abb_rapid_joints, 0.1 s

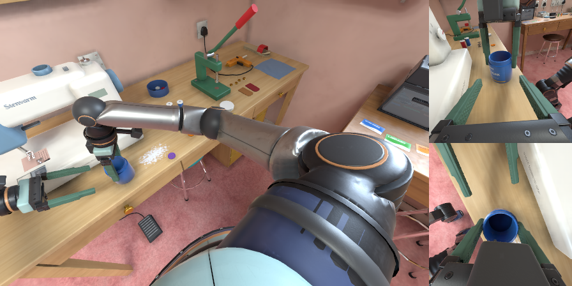R joints 64 11 -61 78 60 -94 -4, 508 -10 818, 10 17 -98, 87 -50 0, 68. L joints 73 28 -100 47 -15 73 -109, 525 73 823, -16 -92 -36, -99 17 -1, 80. Torso joints 269. Camera 95 -52 1283, 45 -43 -78, -69 -72 0
T_ROB_R: MoveAbsJ [64.1,10.8,-61.2,77.7,60.0,-93.9,-3.7], vmax, fine, tool0;
T_ROB_R: g_MoveTo 67.6;
T_ROB_L: MoveAbsJ [73.4,28.2,-99.7,47.1,-15.3,72.9,-108.8], vmax, fine, tool0;
T_ROB_L: g_MoveTo 80.0;
Set_torso [269.1];

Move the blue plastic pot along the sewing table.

T_ROB_R: g_MoveTo 79.6;
